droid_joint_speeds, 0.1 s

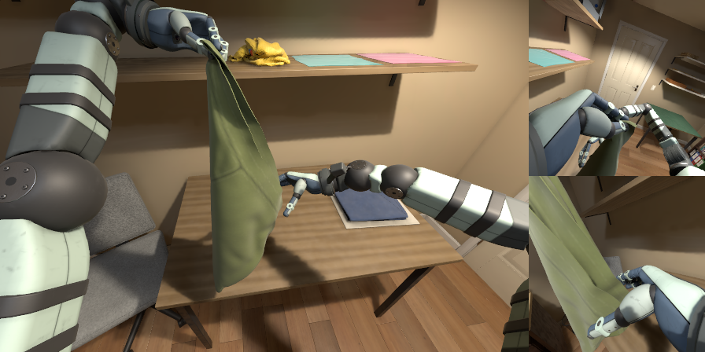R joints 116 56 69 107 13 -32 -14, 476 -61 1177, -42 79 -45, 89 46 0, 81, tips 13 -11 103, 18 87 105, 3 89 106, -10 90 102. L joints 125 5 87 11 1 -108 17, 474 33 1485, -79 -51 -34, -53 85 -1, 0, tips 10 -32 105, 18 -41 105, 3 -42 106, -11 -38 102. Torso joints 769. Base. Head -5 38. Camera 142 -8 1515, 78 -7 -62, -8 -100 0

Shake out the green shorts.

[-0.01, -0.04, 0.01, 0.03, -0.02, 0.07, 0.03, 0.00, 0.000, 0.000, 0.000, 0.000, 0.000, 0.000, 0.000, 0.000, 0.000, 0.000, 0.000, 0.000, 0.00, 0.01, 0.00, 0.01, 0.02, 0.01, -0.02, 1.00, 0.000, 0.000, 0.000, 0.000, 0.000, 0.000, 0.000, 0.000, 0.000, 0.000, 0.000, 0.000, 0.000, 0.000, 0.000, 0.00, 0.00, 0.00]
